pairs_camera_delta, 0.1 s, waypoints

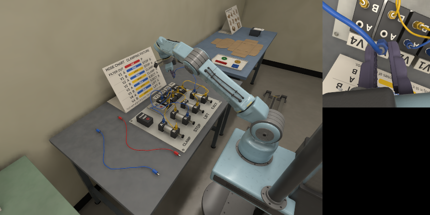R 77 -220 1147, 38 75 55, -7 61 -79, 14. Base. Camera 747, -1 -76 -64

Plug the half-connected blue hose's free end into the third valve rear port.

position x=-7 y=+39 z=+26 rotation rx=+0.9 ry=-2.0 rz=-6.9 grip=-14 | base forward=+0 left=+0 turn_left=+0.0
